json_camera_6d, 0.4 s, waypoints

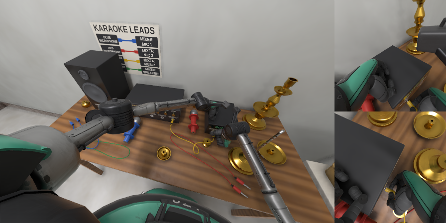R 258 135 640, -51 15 85, 79 49 38, 0, tips 13 36 105, 18 55 109, 7 45 62, -10 43 56, -22 42 50. L 274 36 643, 35 75 56, -54 65 -54, 5, tips 20 -34 101, 18 -65 103, 6 -44 69, -10 -41 61, -21 -40 55. Base. Head 14 45. Camera 594, -1 -67 -74
{"right": {"position": [0.258, 0.135, 0.640], "rotation": [0.352, -0.861, 0.368, 0.786, 0.485, 0.383], "gripper": 0.000, "thumb": [0.013, 0.036, 0.105], "index": [0.018, 0.055, 0.109], "middle": [0.007, 0.045, 0.062], "ring": [-0.010, 0.043, 0.056], "little": [-0.022, 0.042, 0.050]}, "left": {"position": [0.274, 0.036, 0.643], "rotation": [0.769, 0.109, -0.629, -0.535, 0.648, -0.542], "gripper": 0.005, "thumb": [0.020, -0.034, 0.101], "index": [0.018, -0.065, 0.103], "middle": [0.006, -0.044, 0.069], "ring": [-0.010, -0.041, 0.061], "little": [-0.021, -0.040, 0.055]}, "base": [0.000, 0.000, 0.000], "head": [0.244, 0.786]}

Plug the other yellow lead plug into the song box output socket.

{"right": {"position": [0.260, 0.126, 0.648], "rotation": [0.357, -0.858, 0.370, 0.785, 0.490, 0.379], "gripper": 0.000, "thumb": [0.020, 0.056, 0.093], "index": [0.024, 0.034, 0.092], "middle": [0.007, 0.045, 0.063], "ring": [-0.010, 0.043, 0.056], "little": [-0.021, 0.042, 0.050]}, "left": {"position": [0.271, 0.054, 0.659], "rotation": [0.773, 0.106, -0.625, -0.540, 0.627, -0.562], "gripper": 0.011, "thumb": [0.017, -0.029, 0.106], "index": [0.017, -0.066, 0.106], "middle": [0.006, -0.044, 0.071], "ring": [-0.010, -0.040, 0.062], "little": [-0.021, -0.039, 0.056]}, "base": [0.000, 0.000, 0.000], "head": [0.245, 0.785]}
